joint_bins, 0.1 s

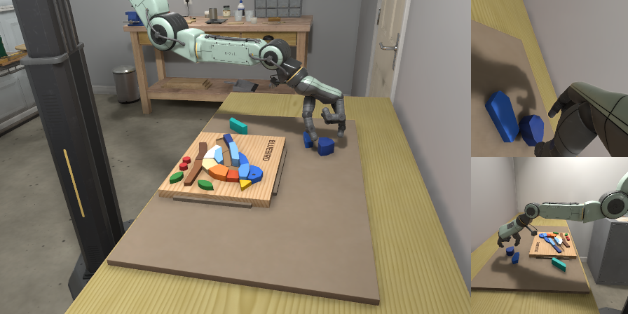R joints 29 26 62 4 -42 -44, 699 -343 73, 6 -45 -89, 100 8 3, 36, tips 20 18 149, 20 94 150, 8 53 89, -13 49 80. Torso joints 823. Base. Camera 390 -1269 509, 5 88 -47, 100 -7 -4

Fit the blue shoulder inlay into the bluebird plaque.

128 128 124 128 131 128 78 128 128 128 128 128 128 128 128 128 128 128 128 128 128 128 128
